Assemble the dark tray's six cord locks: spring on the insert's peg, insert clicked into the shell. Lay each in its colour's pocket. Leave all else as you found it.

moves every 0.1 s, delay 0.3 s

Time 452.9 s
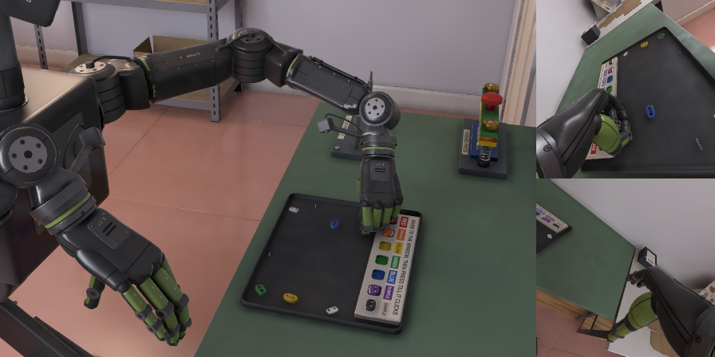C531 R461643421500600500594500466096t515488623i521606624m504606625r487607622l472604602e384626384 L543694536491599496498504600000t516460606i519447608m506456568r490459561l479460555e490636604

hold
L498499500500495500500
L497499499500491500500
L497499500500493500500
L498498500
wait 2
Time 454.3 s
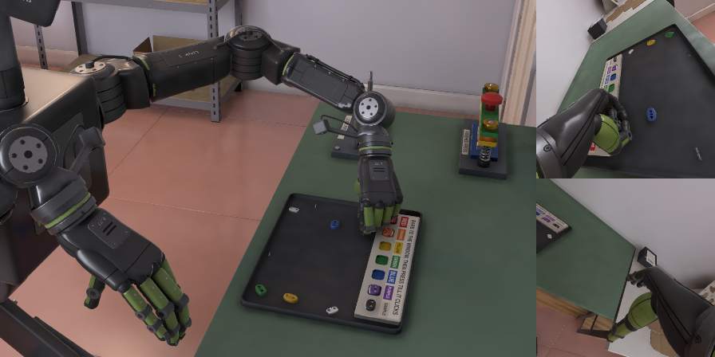C531 R461643421500600500594500466096t515488623i521606624m504606625r487607622l472604602e384626384 L543694536491599495489504599000t516460606i519447608m506456568r490459561l479460555e489635606

L498499501
hold
hold
L500499500
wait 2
Lt501497498i500502499
hold
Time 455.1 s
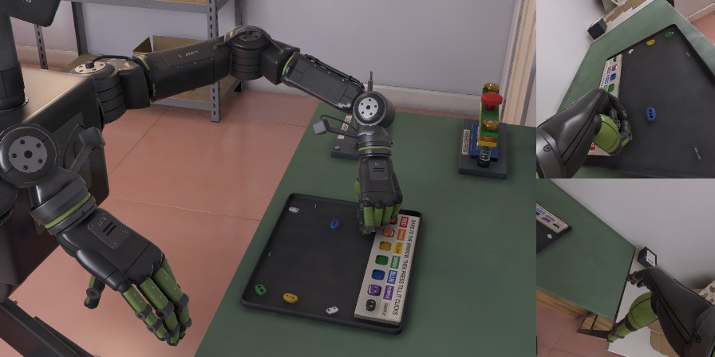C531 R461643421500600500594500466096t515488623i521606624m504606625r487607622l472604602e384626384 L543694536491599495489504599000t516460606i519447608m506456568r490459561l479460555e489635606

hold
L499498500
L498498500
hold
hold
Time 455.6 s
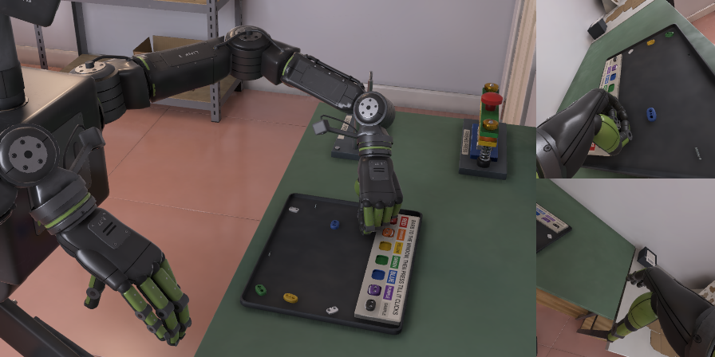C531 R461643421500600500594500466096t515488623i521606624m504606625r487607622l472604602e384626384 L543694536491599495489504599000t517460606i519447608m506456568r490459561l479460555e489635606

L500499500
L501499500
hold
hold
hold
hold
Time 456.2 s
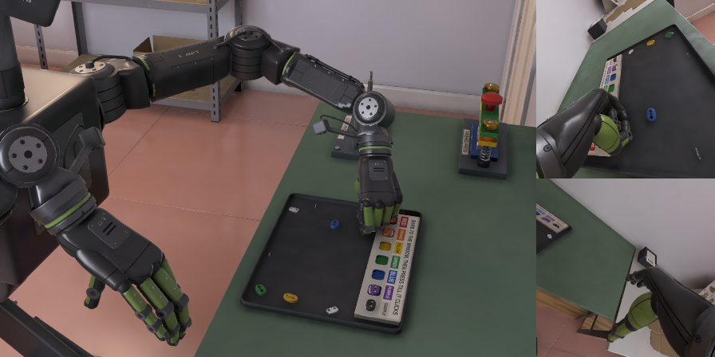C531 R461643421500600500594500466096t515488623i521606624m504606625r487607622l472604602e384626384 L543694536491599495489504599000t517460606i519447608m506456568r490459561l479460555e489635606

L500499501
hold
hold
L500499500
hold
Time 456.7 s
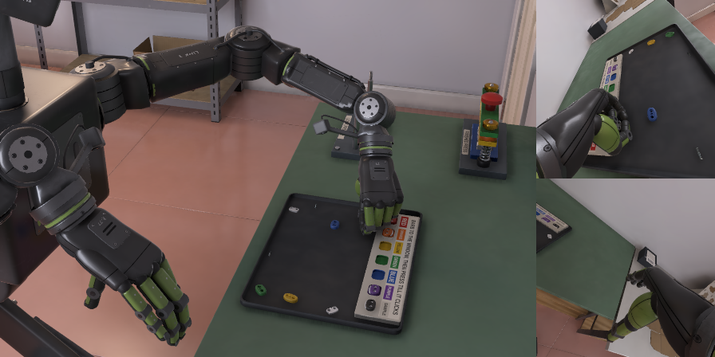C531 R461643421500600500594500466096t515488623i521606624m504606625r487607622l472604602e384626384 L544694536491599495489504599000t517460606i519447608m506456568r490459561l479460555e489635606

L500499500
L500499500
L501499500
hold
hold
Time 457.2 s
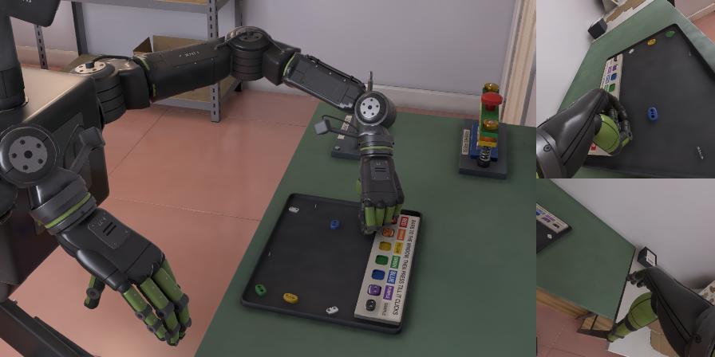C531 R461643421500600500594500466096t515488623i521606624m504606625r487607622l472604602e384626384 L544694536491599495489504599000t517460606i519447608m506456568r490459561l479460555e489635605

hold
hold
hold
hold
hold
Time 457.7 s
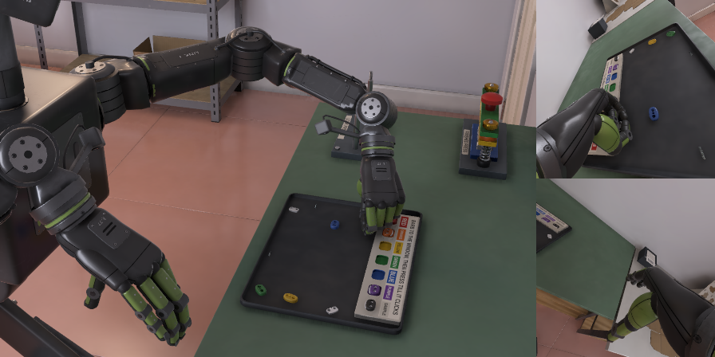C531 R461643421500600500594500466096t515488623i521606624m504606625r487607622l472604602e384626384 L544694536491599495489504599000t517460606i519447608m506456568r490459561l479460555e490635605

L499498501
L498498501
L497499500
L496499500
L495499501
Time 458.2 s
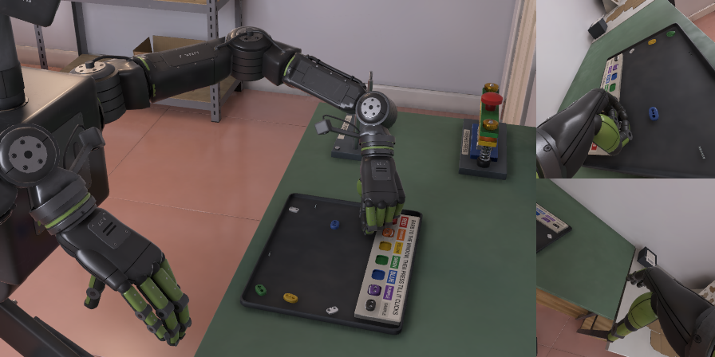C531 R461643421500600500594500466096t515488623i521606624m504606625r487607622l472604602e384626384 L544694536491599495489504599000t517460606i519447608m506456568r490459561l479460555e489635605

L495498501
hold
L498499500
hold
hold
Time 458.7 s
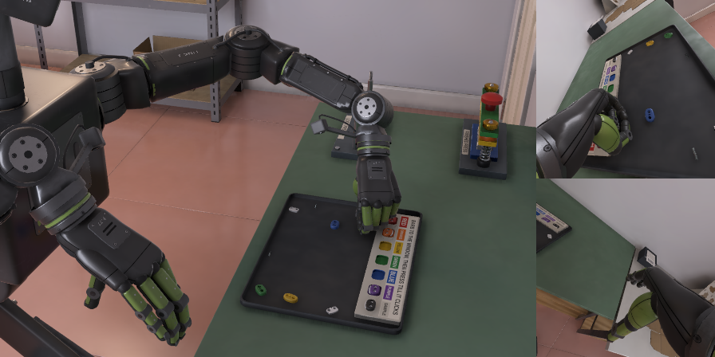C531 R461643421500600500594500466096t515488623i521606624m504606625r487607622l472604602e384626384 L542694536491599495489504599000t517460606i519447608m506456568r490459561l479460555e489635607

hold
L499498501500505500500
L499498503500510500500e504498493
L499499504500513500500
L500499504500512499500
L500500502500507500500
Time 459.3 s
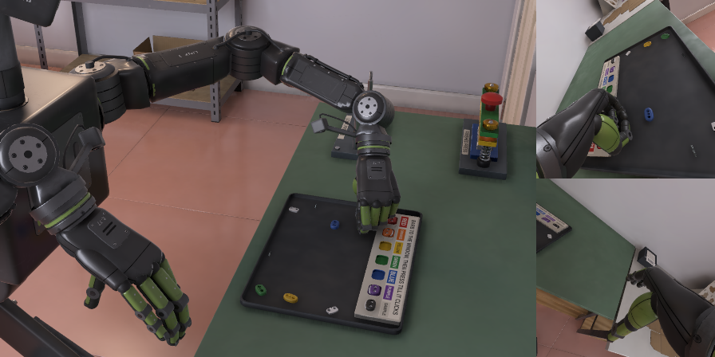C531 R461643421500600500594500466096t515488623i521606624m504606625r487607622l472604602e384626384 L542694537491599496496504600000t517460606i519447608m506456568r490459561l479460555e489635605

hold
L500498500
L501498500
hold
L501499499
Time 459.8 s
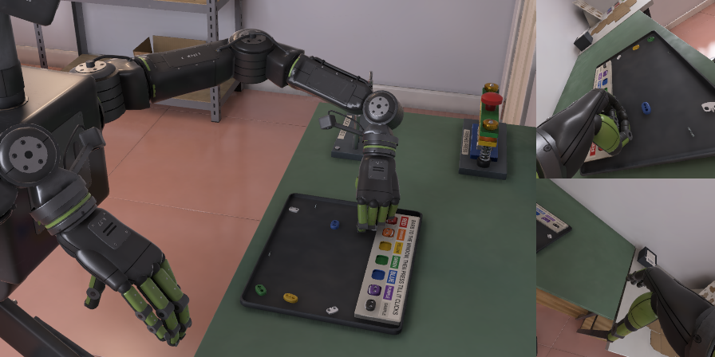C531 R461643421500600500594500466096t515488623i521606624m504606625r487607622l472604602e384626384 L542694538490599497508504600000t517460606i519447608m506456568r490459561l479460555e491636603

hold
L500499500
hold
hold
hold
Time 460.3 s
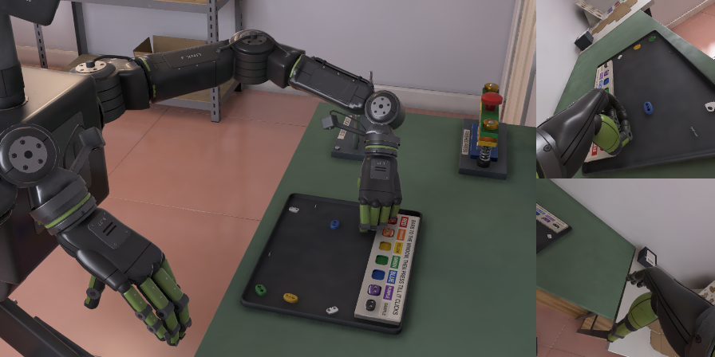C531 R461643421500600500594500466096t515488623i521606624m504606625r487607622l472604602e384626384 L543694537490599497507504600000t517460606i519447608m506456568r490459561l479460555e491636602

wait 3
L500499500
L501499500
hold
hold
L500499501
hold
L501499500
hold
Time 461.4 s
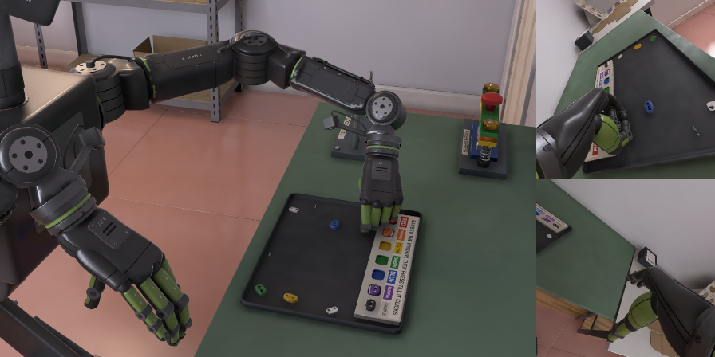C531 R461643421500600500594500466096t515488623i521606624m504606625r487607622l472604602e384626384 L544694537490599497507504600000t517460606i519447608m506456568r490459561l479460555e492636601

hold
L500498500
hold
hold
hold
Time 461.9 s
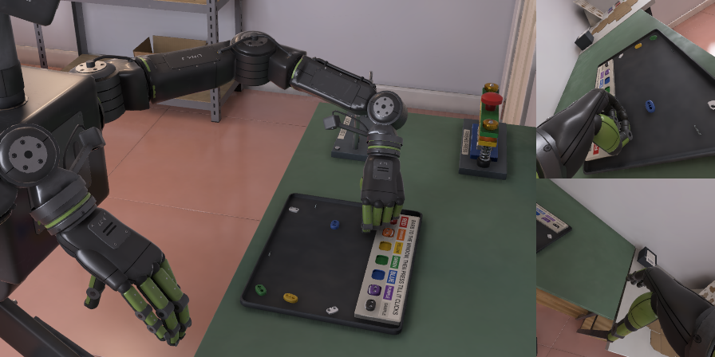C531 R461643421500600500594500466096t515488623i521606624m504606625r487607622l472604602e384626384 L544694537490599497507504600000t517460606i519447608m506456568r490459561l479460555e492636601

hold
hold
hold
L498499500
L497499500
L496499501
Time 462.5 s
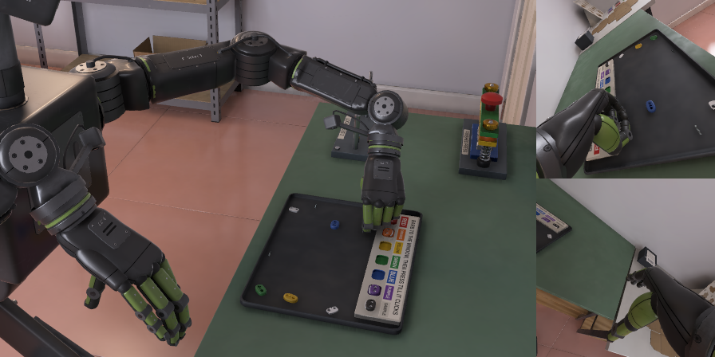C531 R461643421500600500594500466096t515488623i521606624m504606625r487607622l472604602e384626384 L544694537490599497507504600000t517460606i519447608m506456568r490459561l479460555e492636601

L496499502500501500500
L496499504500504500500
L496499506500507500500
L498499504500505500500
hold
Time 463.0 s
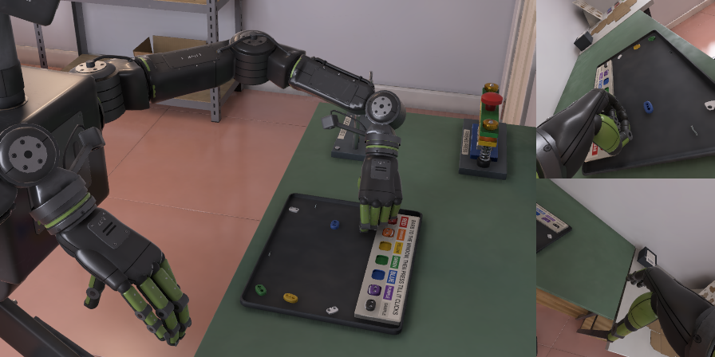C531 R461643421500600500594500466096t515488623i521606624m504606625r487607622l472604602e384626384 L543694538490599497510504599000t517460606i519447608m506456568r490459561l479460555e491636602

L500499500
L501499500
L501499500
hold
L500499500
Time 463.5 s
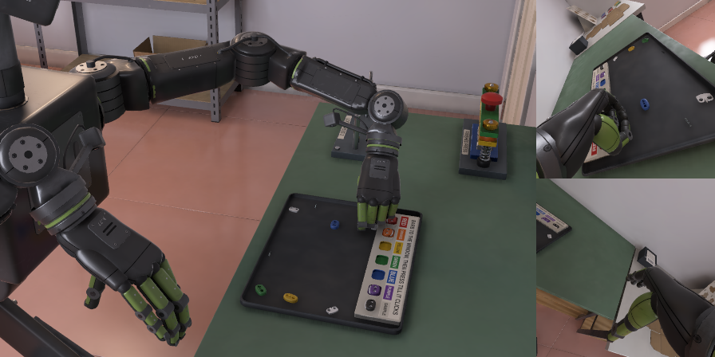C531 R461643421500600500594500466096t515488623i521606624m504606625r487607622l472604602e384626384 L543694539490599498514504599000t517460606i519447608m506456568r490459561l479460555e492637601

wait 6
L500498500
hold
L500498500
L500499500
L500499500
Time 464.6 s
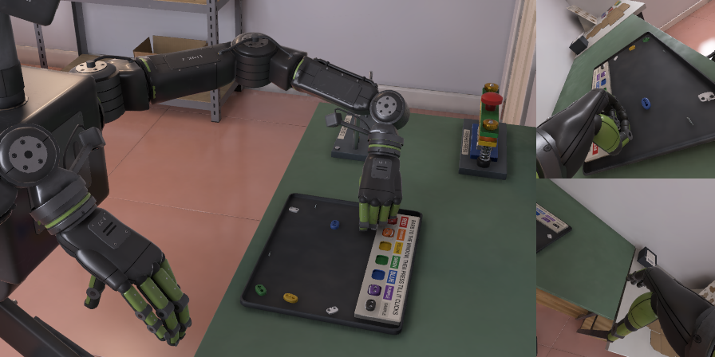C531 R461643421500600500594500466096t515488623i521606624m504606625r487607622l472604602e384626384 L544694539490599498514504599000t517460606i519447608m506456568r490459561l479460555e492637600

L500499500
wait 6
L500499500
L500499500
hold
L500499500
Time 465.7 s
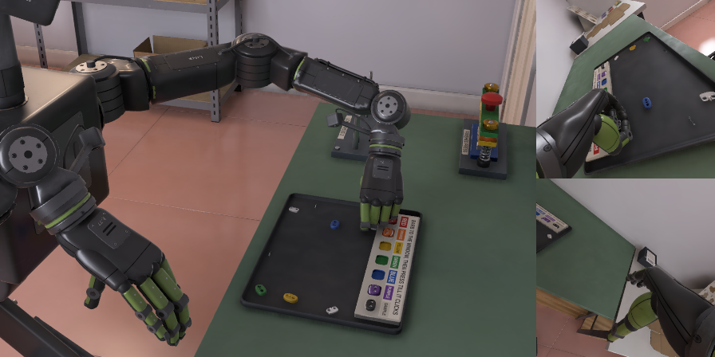C531 R461643421500600500594500466096t515488623i521606624m504606625r487607622l472604602e384626384 L544694539490599498514504599000t517460606i519447608m506456568r490459561l479460555e492637600

hold
L500499500
Lt501498499
L501499500
hold
hold
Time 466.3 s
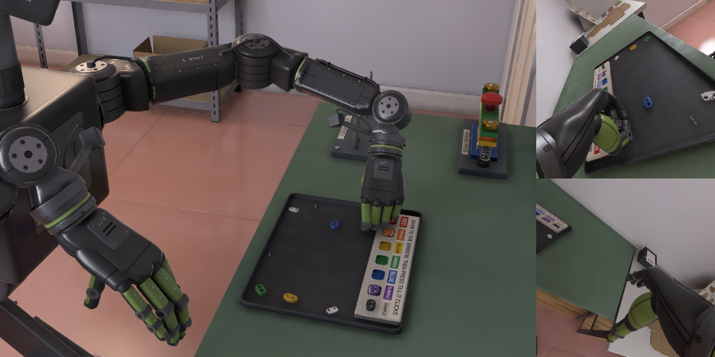C531 R461643421500600500594500466096t515488623i521606624m504606625r487607622l472604602e384626384 L545694539490599498514504599000t517460606i519447608m506456568r490459561l479460555e493637599

hold
hold
hold
hold
L500498500500501499500t501496498i501504498m500500499r500499499
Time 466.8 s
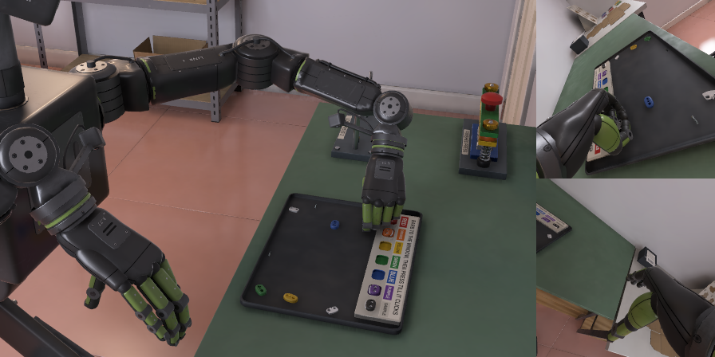C531 R461643421500600500594500466096t515488623i521606624m504606625r487607622l472604602e384626384 L545694539490599498514504599000t518460606i519447608m506456568r490459561l479460555e493637599

L501498500i501505497m500500497r500499498l500499498
L502499499500501500500t500495498r500500497
L502499499m500500497r499499497
L502499499500501500500m500499498l500499498
L502499499m500499498r500499498
hold
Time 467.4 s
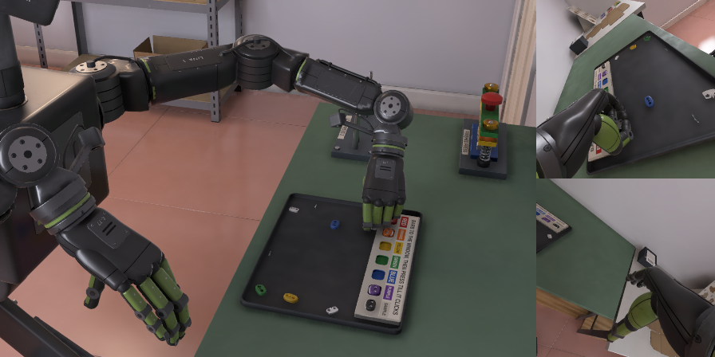C531 R461643421500600500594500466096t515488623i521606624m504606625r487607622l472604602e384626384 L546694538491600498516504599000t518460606i519447608m506456565r490459559l479459553e493637598

hold
Lt500496498i501504498
Lt500498499i501503499m500501501r499500501l500501501
L498499501m500501503r500500502l500501502
L497499501i500502498r500501503
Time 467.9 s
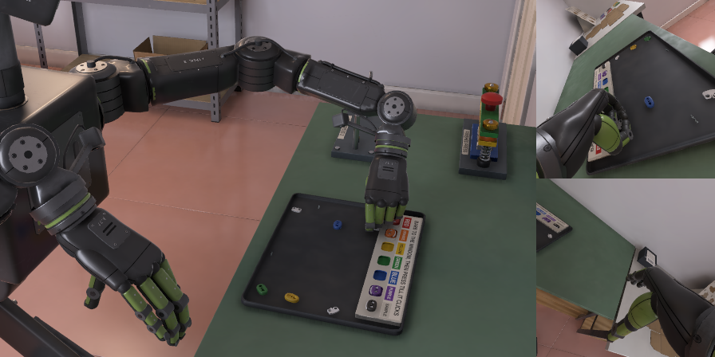C531 R461643421500600500594500466096t515488623i521606624m504606625r487607622l472604602e384626384 L546694538491600498516504599000t518460606i519447608m506455563r490458556l478458551e494637597

L496498502m500500503l501501502
L496498502
L495499501
L494499501
L495499501
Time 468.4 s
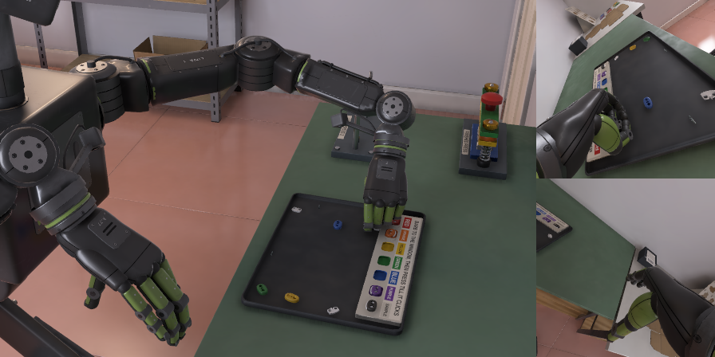C531 R461643421500600500594500466096t515488623i521606624m504606625r487607622l472604602e384626384 L545694538491600498516504599000t518460606i519447608m507456566r490459559l478459554e493637598

L496499501
hold
Lt500497498i501503499
hold
hold
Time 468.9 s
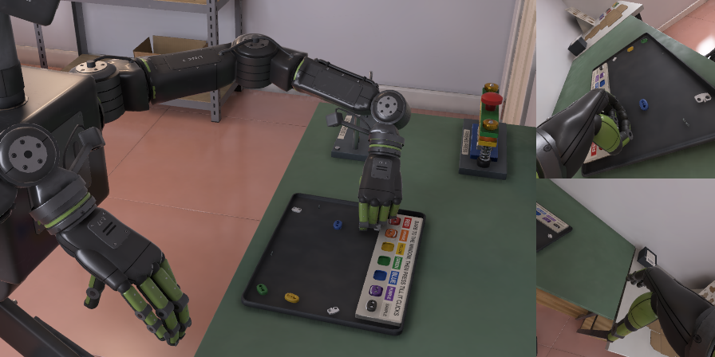C531 R461643421500600500594500466096t515488623i521606624m504606625r487607622l472604602e384626384 L543694539491600498516504599000t518460607i519447608m507456567r490459560l479460554e492637600

L497498501498500495500
L494496501497500491500i500504498
L492496499m500500499e490494515
L491497495499500498500l500500499
L494499495t500496498r500499499
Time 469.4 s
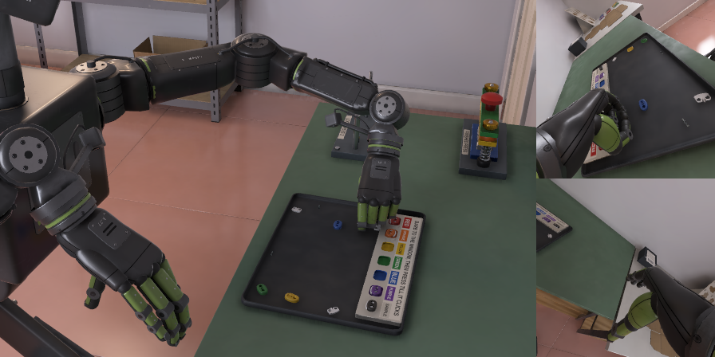C531 R461643421500600500594500466096t515488623i521606624m504606625r487607622l472604602e384626384 L543694539495600496517504599000t518460606i520447608m507456567r490459560l479460554e490637604

hold
hold
Lm500500499l500499500
hold
Lr499500499l500499499
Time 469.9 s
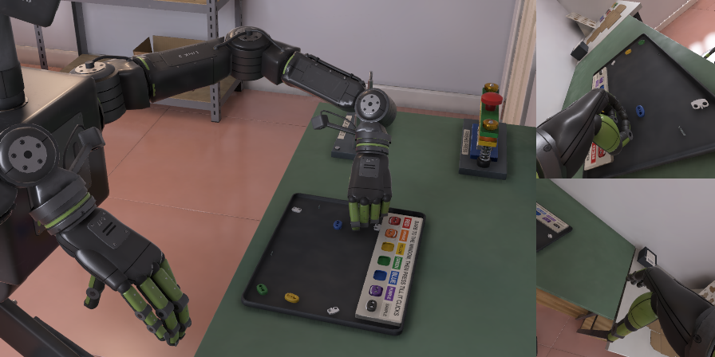C531 R461643421500600500594500466096t515488623i521606624m504606625r487607622l472604602e384626384 L540693537499600495517505598000t518460606i519447608m507456566r490458559l478459553e489635606

L499501500m500500499
hold
L500501501t500495498i501504497r500500499
Lm500500499
Li501505497
Lr500499499
Ll500500499
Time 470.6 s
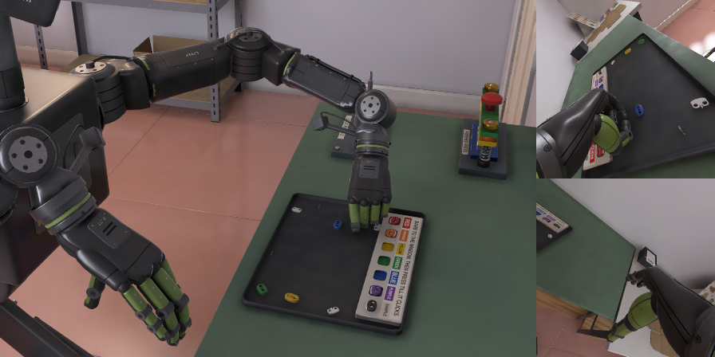C531 R461643421500600500594500466096t515488623i521606624m504606625r487607622l472604602e384626384 L541694538499600495517505598000t517460606i519447608m507456565r490458558l478459552e489636606

Lm500500499
hold
Lt500496498i501504498
Lt500499499i500501499
Lt500501500i500499500m500500501
Lt500504500i499497500
Li499495500r500500501l500500501
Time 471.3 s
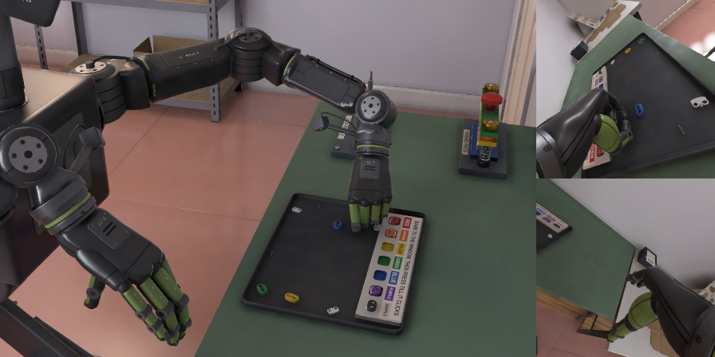C531 R461643421500600500594500466096t515488623i521606624m504606625r487607622l472604602e384626384 L541694538499600495517505598000t517460607i519447608m507456563r490457557l478459551e489636606

Lm500500502r500500503
L499499500t500501500m500501507r500502506l501502505
Lm500502508r500501503l501501503
Lm500500507r500503504l501502505
Lr500502504l501501504
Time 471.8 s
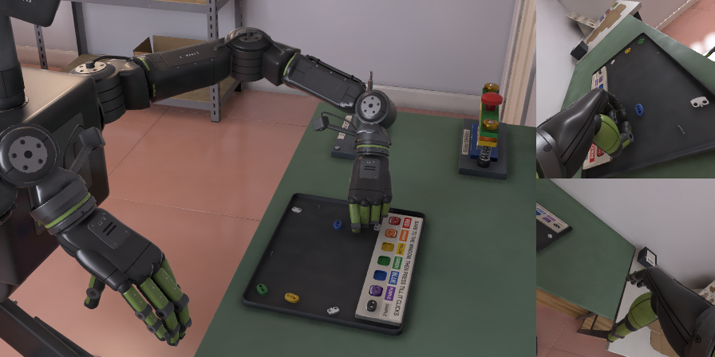C531 R461643421500600500594500466096t515488623i521606624m504606625r487607622l472604602e384626384 L541694538499600495517505598000t517464607i518442608m507456566r490458559l478459553e489636606

Lm500500502
Lm499500501
Lr500499501l500500501
Lm500500501
L499497500
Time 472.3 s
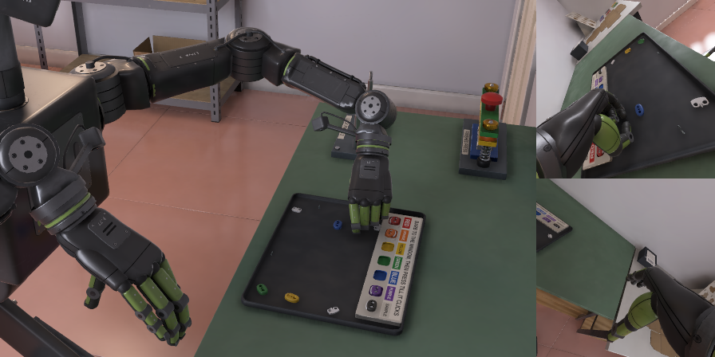C531 R461643421500600500594500466096t515488623i521606624m504606625r487607622l472604602e384626384 L541694537499600495517505598000t517464607i518442608m506457574r490460565l479461559e489636606

L499495500
L499492500
L500490501
L504492502
L507496502501500499500
hold
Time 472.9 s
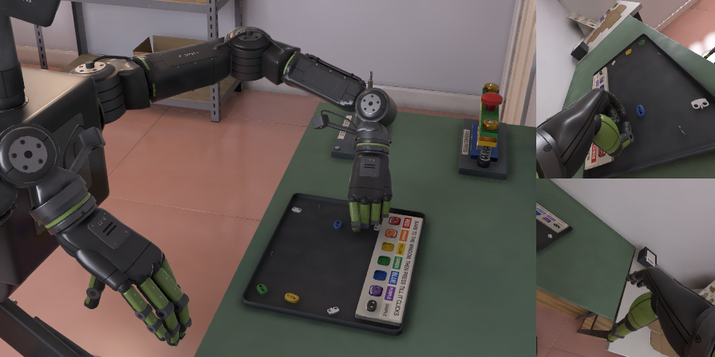C531 R461643421500600500594500466096t515488623i521606624m504606625r487607622l472604602e384626384 L541692537499600495517505598000t517464607i518441608m507457574r490460566l479461559e489635606

L501499500
hold
Lt500499499i500502499
Lt501496497i501505497m500500498r500500499l500499499
Lt500499499i500503499m500499500r500500501l501500500
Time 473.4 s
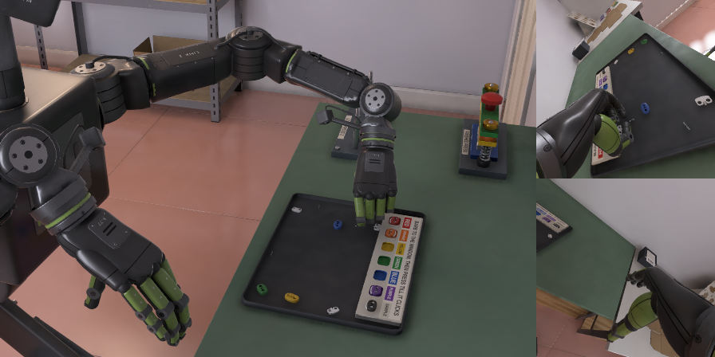C531 R461643421500600500594500466096t515488623i521606624m504606625r487607622l472604602e384626384 L543691538500600496517504598000t517464606i518442608m507457574r490460566l479461559e490635605

Lt501496498i501504498m500500498r500500498l500500498
Lt501494497i501506497m500500497r500500497l501500497
Lt500501501i500501500m500500501r500500501l500500501
Li499497502r500500502l500500502
Li499496502l500500502
hold
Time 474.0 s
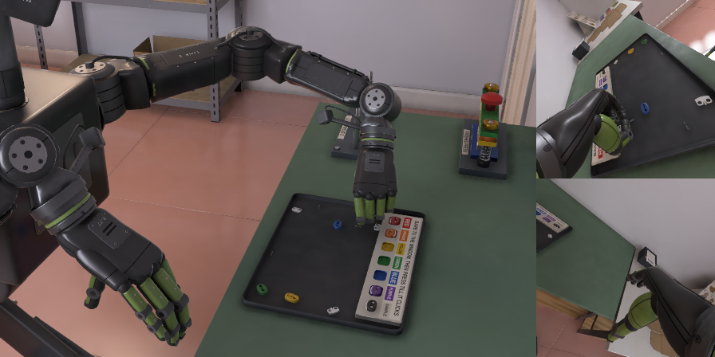C531 R461643421500600500594500466096t515488623i521606624m504606625r487607622l472604602e384626384 L543691538500600496517504598000t518460604i519447606m507457572r490460565l479461558e490635605

Lt500501501
hold
L497500500500503500500
L492503499499508500500
L491505498499509501500
L495505499
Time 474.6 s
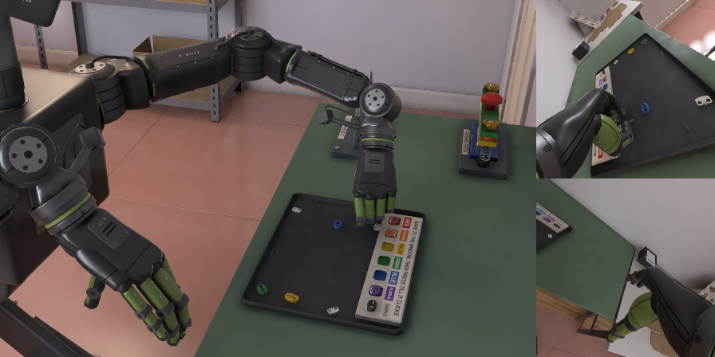C531 R461643421500600500594500466096t515488623i521606624m504606625r487607622l472604602e384626384 L543691538500600496517504598000t518463606i519443608m507457574r490460566l479461559e490635604

L498503500
L499502501
L499502501
hold
hold
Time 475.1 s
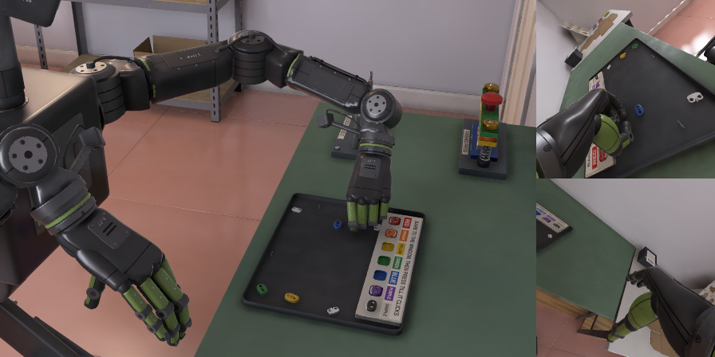C531 R461643421500600500594500466096t515488623i521606624m504606625r487607622l472604602e384626384 L540693537498600495526505596000t518463606i519443608m507457574r490460566l479461559e491637604

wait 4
L499498500
hold
hold
L499500501
hold
hold
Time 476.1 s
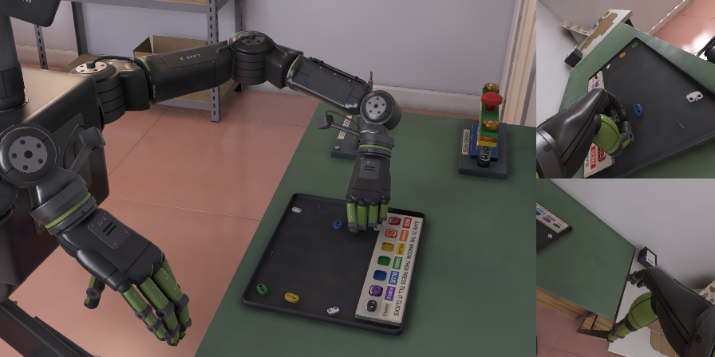C531 R461643421500600500594500466096t515488623i521606624m504606625r487607622l472604602e384626384 L540694537498600495526505596000t518463606i519443608m507457574r490460566l479461559e491637604

hold
hold
Lt500495500i501505500
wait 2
Lt500500499i500501499
Lt500499498i500502498m500500498r500500498l500500499
Lm500500497r500500497l500500498
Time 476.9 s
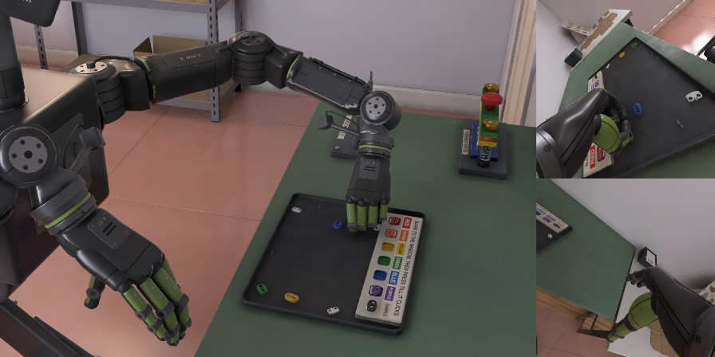C531 R461643421500600500594500466096t515488623i521606624m504606625r487607622l472604602e384626384 L540694538498600495526505596000t518460607i519446608m507457574r490460566l479461559e490637604

Lt500497499m500500497l501500497
Lm500500497r500500497
Lm500500497r500499498l500499498
L500498500r500499498
L500497500
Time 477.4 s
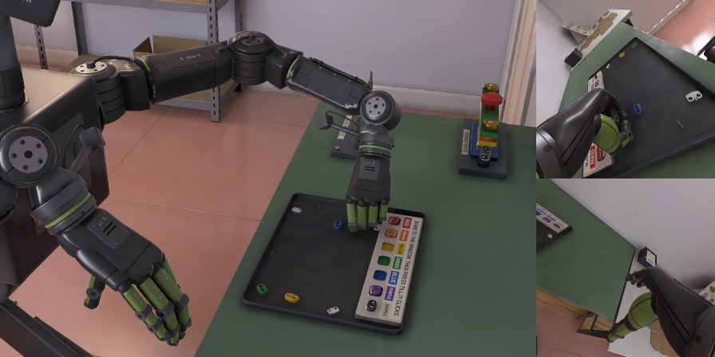C531 R461643421500600500594500466096t515488623i521606624m504606625r487607622l472604602e384626384 L540694538498600495526505596000t517461606i519447608m507456571r490460563l479461557e490637604

L499494500
L499490500
L499490500
L499494500
hold
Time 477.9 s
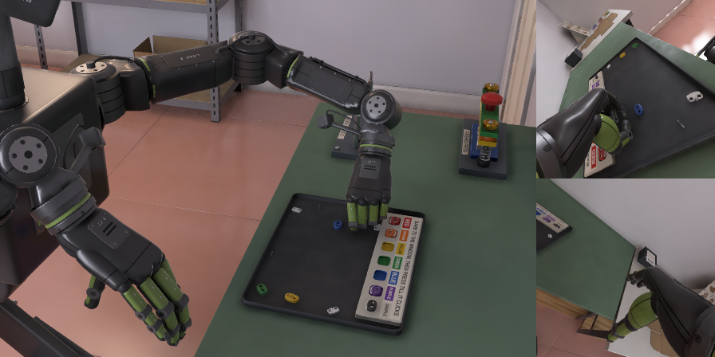C531 R461643421500600500594500466096t515488623i521606624m504606625r487607622l472604602e384626384 L540693537498600495526505596000t517460607i519447608m507456569r490459561l478460555e490636604

hold
L512495500501498502500e508496486
L525493500502496504500e513496473
L530497499502495505500
L527504499502495505500
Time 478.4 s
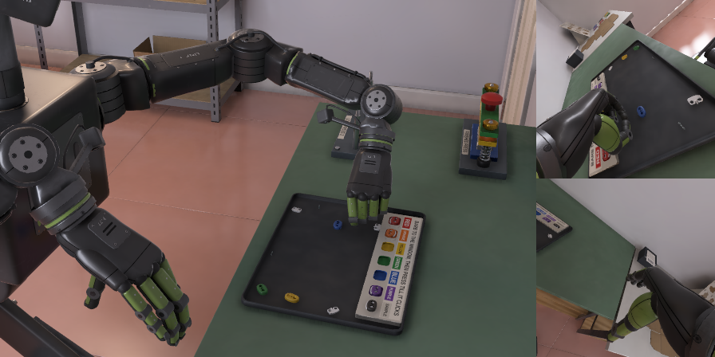C531 R461643421500600500594500466096t515488623i521606624m504606625r487607622l472604602e384626384 L542690538497600496525505597000t517460607i519447608m507456569r490459561l478460555e491635602

L516503499
hold
L500498501
hold
hold
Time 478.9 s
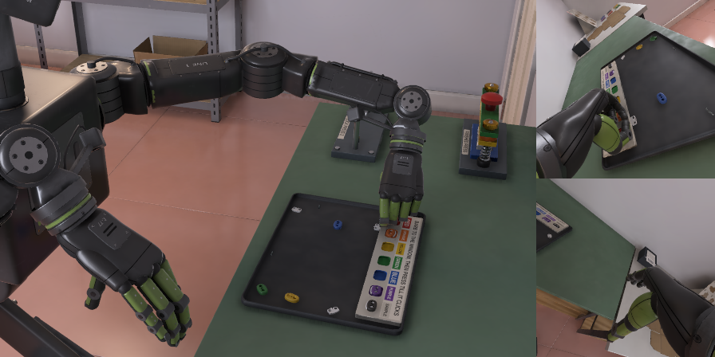C531 R461643420500600500594500466096t515488623i521606624m504606625r487607622l472604602e384626384 L553691537490600497519504598000t517460607i519447608m507456569r490459561l478460555e497637588

hold
hold
L499499501
hold
hold
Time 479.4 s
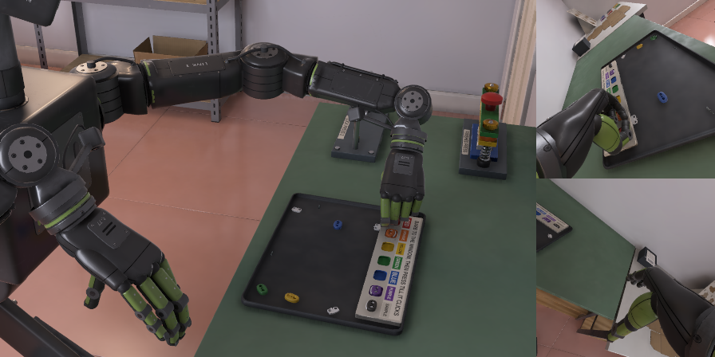C531 R461643421500600500594500466096t515488623i521606624m504606625r487607622l472604602e384626384 L553691537491600498519504598000t517460607i519447608m507456569r490459561l478460555e497637588

L483501503
L469503505
L475503505
L490503502
L498504500
L500504499
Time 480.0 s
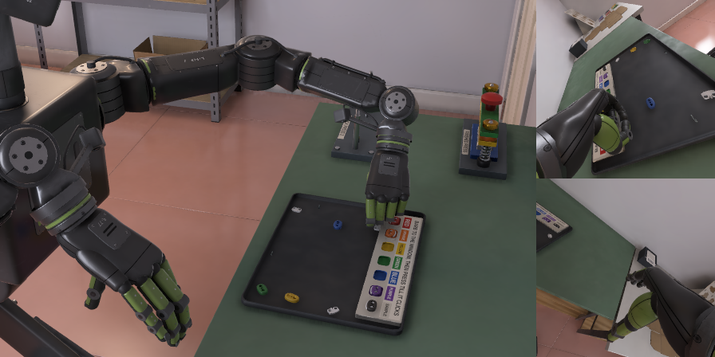C531 R461643421500600500594500466096t515488623i521606624m504606625r487607622l472604602e384626384 L545692539492600498519504598000t517460607i519447608m507456569r490459561l478460555e493636599

L499502500
L499501500
L500500501e501498498
L501500500e503498496
L502499500e503500496
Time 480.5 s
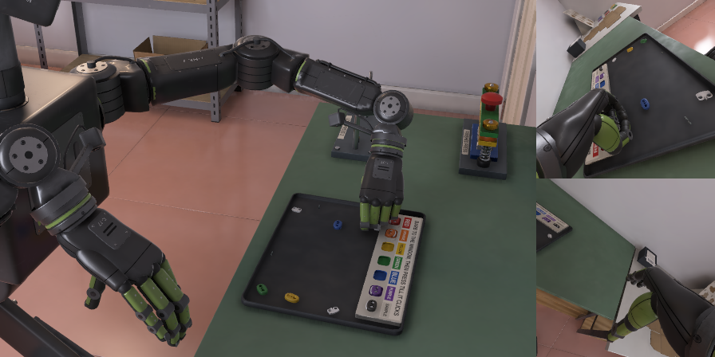C531 R461643421500600500594500466096t515488623i521606624m504606625r487607622l472604602e384626384 L544694538491600498519504598000t517460607i519447608m507456569r490459561l478460555e493637599

L501499499e502501497
L500499500500500500500e500500499
Le501500499
hold
Lt501497498i500502500
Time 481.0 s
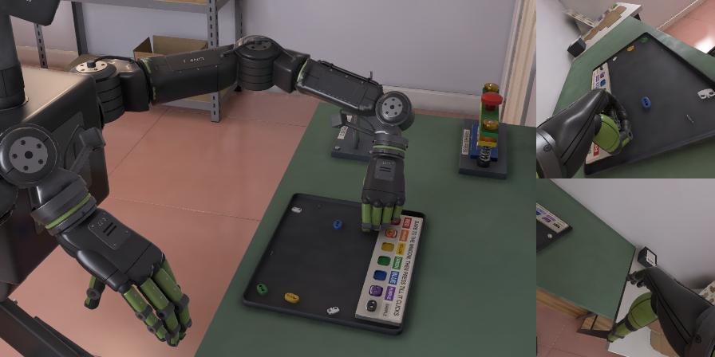C531 R461643421500600500594500466096t515488623i521606624m504606625r487607622l472604602e384626384 L545694538491600498519504598000t517460607i519447607m507456569r490459561l478460555e493637598

hold
L499499500
hold
hold
hold
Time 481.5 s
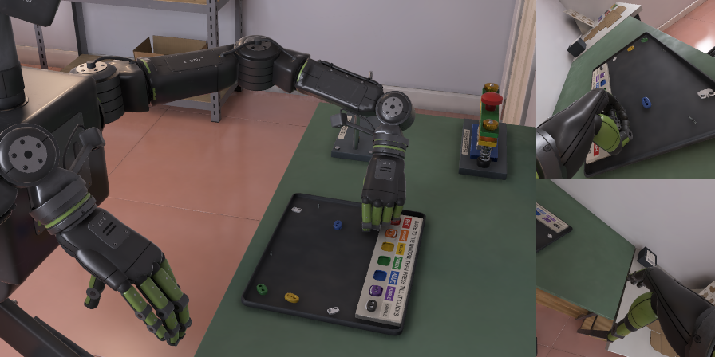C531 R461643421500600500594500466096t515488623i521606624m504606625r487607622l472604602e384626384 L545694538491600498519504598000t518460606i519446609m507456569r490459561l478460555e494637598

hold
hold
hold
hold
hold
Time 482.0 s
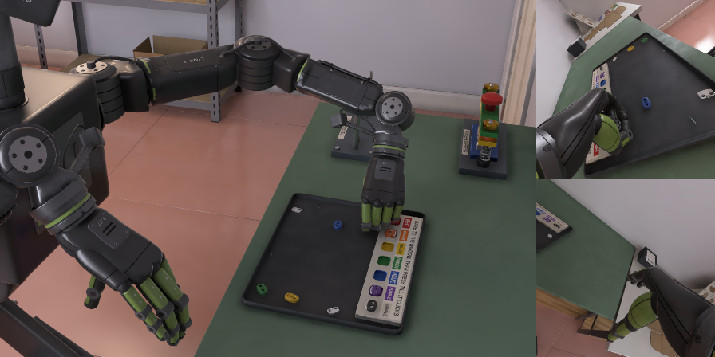C531 R461643421500600500594500466096t515488623i521606624m504606625r487607622l472604602e384626384 L545694538491600498519504598000t518460606i519446609m507456569r490459561l478460555e493637598

hold
hold
hold
hold
hold
